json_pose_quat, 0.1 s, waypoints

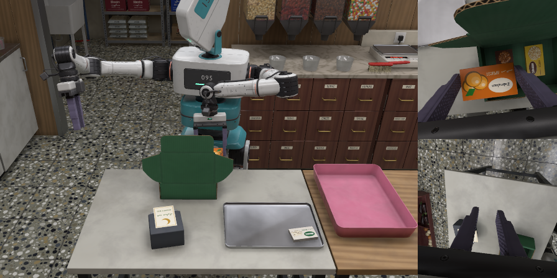R 545 -406 365, 24 18 -95, -96 -13 -27, 32. L 363 58 190, 20 8 -98, 19 -98 -4, 99. Base. Camera 1755 297 1072, -85 -15 -50, -18 98 1
{"right": {"position": [0.545, -0.406, 0.365], "rotation": [0.148, -0.750, 0.644, -0.035], "gripper": 0.032}, "left": {"position": [0.363, 0.058, 0.190], "rotation": [0.030, -0.990, -0.091, -0.104], "gripper": 0.099}, "base": [0.000, 0.000, 0.000]}

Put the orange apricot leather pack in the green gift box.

{"right": {"position": [0.546, -0.407, 0.365], "rotation": [0.150, -0.751, 0.642, -0.038]}, "left": {"position": [0.375, -0.024, 0.145], "rotation": [0.021, -0.978, -0.090, -0.186], "gripper": 0.098}}
